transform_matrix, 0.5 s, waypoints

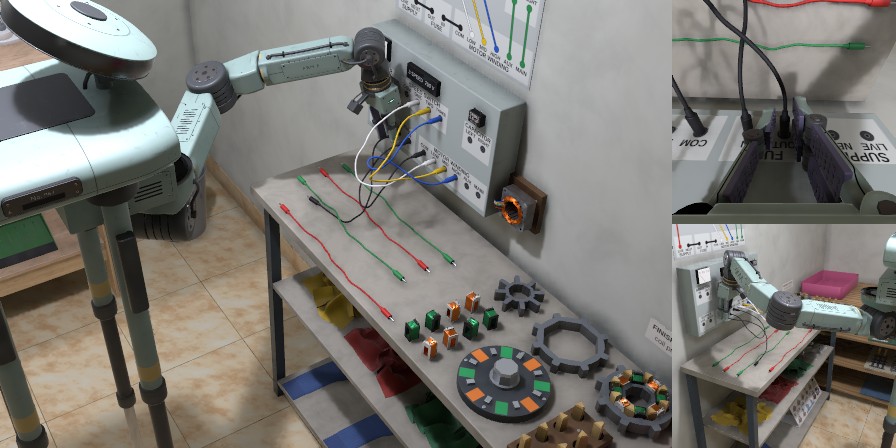R 830 84 171, 27 0 -96, -2 100 0, 18. Base. Camera -186 -1264 1223, 42 66 -62, 85 -53 1
matrix: -0.962 -0.018 0.274 0.830 -0.019 1.000 0.000 0.084 -0.274 -0.005 -0.962 0.171; gripper: 0.018
base: 0.000 0.000 0.000

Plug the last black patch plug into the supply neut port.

matrix: -0.946 -0.190 0.264 0.804 -0.199 0.980 -0.009 0.104 -0.257 -0.061 -0.965 0.201; gripper: 0.040
